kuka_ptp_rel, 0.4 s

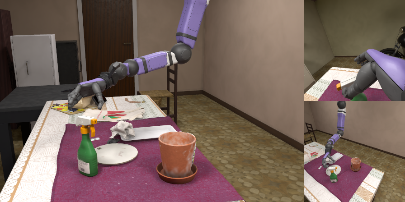R joints 29 10 77 -30 -19 55, 594 -127 263, 61 52 -60, 74 -65 18, 88, tips 15 -4 122, 21 98 121, 4 99 123, -12 100 120, -28 97 101. Torso joints 484. Base. Camera 1233 679 536, -76 -60 -25, -62 79 -1

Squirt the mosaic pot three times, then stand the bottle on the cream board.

PTP_REL {A1 -8.69, A2 -6.77, A3 4.79, A4 19.48, A5 7.66, A6 8.65}
GRIP(88.1)
